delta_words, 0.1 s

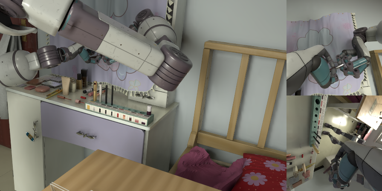R -162 277 1333, -83 36 42, -13 61 -78, 0, tips 23 44 132, 27 71 134, 9 54 88. L -175 289 1350, 76 50 42, -13 75 -65, 0, tips 25 -45 134, 27 -70 135, 8 -56 79. Base. Camera 551, 3 33 94, 100 -8 0

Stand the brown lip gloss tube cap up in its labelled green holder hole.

R up 1 away 1 tipnear 21 cw 7 tipleft 12 open 1t502508497i501493496m500500496 L right 0 tipaway 0 open 1t499490495i503512493m500500500 B500500500
